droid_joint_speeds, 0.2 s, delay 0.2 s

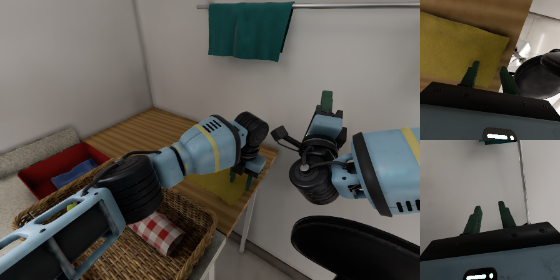R joints 134 24 -132 110 -7 -100 34, 628 -182 1208, 90 -23 37, -36 10 93, 36. L joints 97 -5 -72 46 65 -95 22, 597 -10 932, 2 3 -100, -44 -90 -4, 45. Torso joints 459. Base. Head 10 35. Camera 168 15 1393, 81 14 -57, 17 -99 0

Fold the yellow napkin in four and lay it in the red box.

[0.00, 0.00, 0.00, 0.00, 0.00, 0.00, 0.00, 0.67, -0.05, -0.02, -0.01, -0.04, -0.03, 0.06, -0.02, 0.59, 0.000, 0.000, 0.000, 0.00, 0.00, 0.00]
